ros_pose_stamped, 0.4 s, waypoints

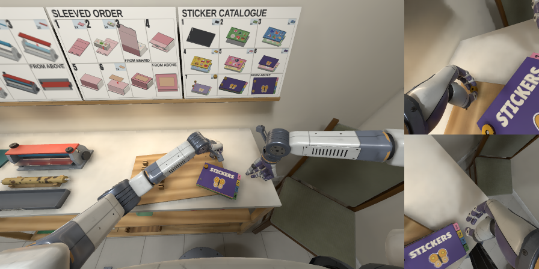R 415 -232 76, -8 57 -82, 11 -81 -57, 13, tips 15 33 124, 24 61 125, 6 61 125, -10 40 66, -21 39 59. L 551 -93 23, 3 -3 -100, -70 71 -4, 10, tips 16 -37 122, 24 -62 124, 5 -61 124, -10 -40 61, -21 -40 56. Base. Head -3 45. Camera 130 -4 622, 70 -3 -71, -4 -100 0
right_pose: {position: {x: 0.4153, y: -0.2316, z: 0.0762}, orientation: {x: -0.952, y: -0.062, z: 0.020, w: 0.300}}
right_gripper: {position: 0.0131}
right_thumb: {thumb_x: 0.0152, thumb_y: 0.0329, thumb_z: 0.1242}
right_index: {index_x: 0.0240, index_y: 0.0611, index_z: 0.1254}
right_middle: {middle_x: 0.0064, middle_y: 0.0610, middle_z: 0.1253}
right_ring: {ring_x: -0.0097, ring_y: 0.0401, ring_z: 0.0659}
right_little: {little_x: -0.0214, little_y: 0.0389, little_z: 0.0594}
left_pose: {position: {x: 0.5512, y: -0.0932, z: 0.0235}, orientation: {x: -0.378, y: 0.926, z: -0.018, w: 0.007}}
left_gripper: {position: 0.0103}
left_thumb: {thumb_x: 0.0162, thumb_y: -0.0366, thumb_z: 0.1223}
left_index: {index_x: 0.0235, index_y: -0.0624, index_z: 0.1243}
left_middle: {middle_x: 0.0050, middle_y: -0.0612, middle_z: 0.1238}
left_ring: {ring_x: -0.0099, ring_y: -0.0401, ring_z: 0.0613}
left_little: {little_x: -0.0208, little_y: -0.0398, little_z: 0.0555}
base: {forward: 0.0000, left: 0.0000, turn_left: 0.000}
head: {pan: -0.044, tilt: 0.794}

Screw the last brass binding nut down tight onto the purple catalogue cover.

right_pose: {position: {x: 0.4157, y: -0.2318, z: 0.0760}, orientation: {x: -0.952, y: -0.062, z: 0.020, w: 0.300}}
right_gripper: {position: 0.0129}
right_thumb: {thumb_x: 0.0152, thumb_y: 0.0330, thumb_z: 0.1242}
right_index: {index_x: 0.0239, index_y: 0.0617, index_z: 0.1257}
right_middle: {middle_x: 0.0063, middle_y: 0.0616, middle_z: 0.1251}
right_ring: {ring_x: -0.0098, ring_y: 0.0401, ring_z: 0.0661}
right_little: {little_x: -0.0212, little_y: 0.0389, little_z: 0.0595}
left_pose: {position: {x: 0.5511, y: -0.0932, z: 0.0270}, orientation: {x: -0.378, y: 0.926, z: -0.017, w: 0.006}}
left_gripper: {position: 0.0000}
left_thumb: {thumb_x: 0.0179, thumb_y: -0.0591, thumb_z: 0.1121}
left_index: {index_x: 0.0213, index_y: -0.0486, index_z: 0.1193}
left_middle: {middle_x: 0.0052, middle_y: -0.0489, middle_z: 0.1182}
left_ring: {ring_x: -0.0099, ring_y: -0.0412, ring_z: 0.0572}
left_little: {little_x: -0.0210, little_y: -0.0403, little_z: 0.0526}
base: {forward: 0.0001, left: 0.0002, turn_left: 0.000}
